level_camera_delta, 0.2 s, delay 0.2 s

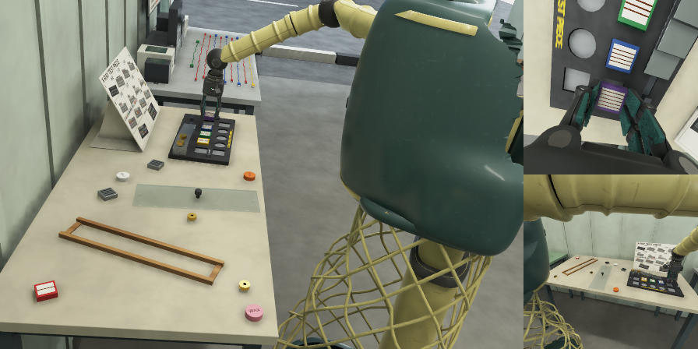R -115 770 1880, -6 100 6, -100 -6 2, 43. Base. Camera 835, 6 48 87, 99 -13 0

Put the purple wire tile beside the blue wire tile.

R498516502500499500488 B500500500
